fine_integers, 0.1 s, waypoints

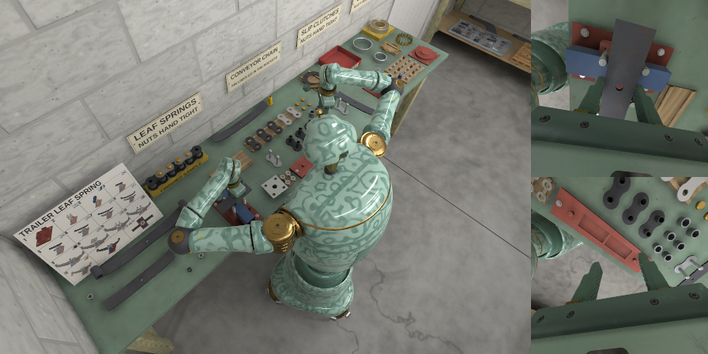R 378 -327 242, 0 0 -100, 78 -62 0, 56. L 383 200 129, 0 0 -100, 100 0 0, 45. Base. Camera -142 536 1268, 38 -37 -85, -70 -71 0
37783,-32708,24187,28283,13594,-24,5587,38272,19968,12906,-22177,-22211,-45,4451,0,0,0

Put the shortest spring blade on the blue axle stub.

37861,-32748,24166,28287,13609,-59,5587,38322,19962,12645,-22286,-22098,-19,3446,-17,23,11
